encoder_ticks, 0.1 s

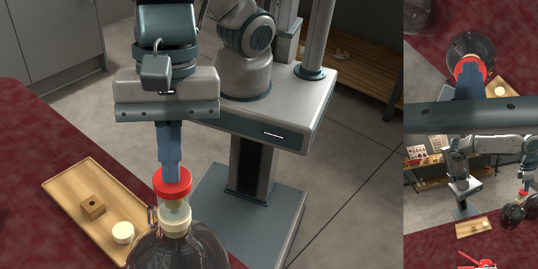R joints 31 41 74 75 139 -75 7, 646 122 401, 25 13 -96, 50 -87 1, 0. Torso joints 487. Camera 942 305 754, -68 -33 -65, -43 90 0
2397,2510,2884,2899,3626,1193,2130,0,487

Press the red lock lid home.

2397,2511,2884,2901,3626,1195,2131,1,487
